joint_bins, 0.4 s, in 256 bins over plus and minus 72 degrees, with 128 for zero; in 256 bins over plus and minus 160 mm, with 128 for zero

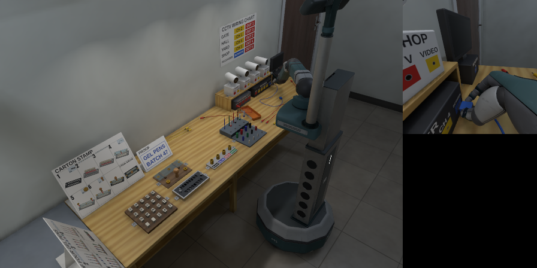R joints 50 86 50 -11 59, 604 -594 44, 70 -4 -71, -6 -100 0, 4, tips 13 35 124, 15 63 126, 7 45 63. Torso joints 719. Base. Camera -535 1491 1243, 56 -58 -59, -75 -66 -6

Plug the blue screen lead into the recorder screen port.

127 129 126 129 128 0 128 128 128 128 128 128 128 128 128 128 128 128 128
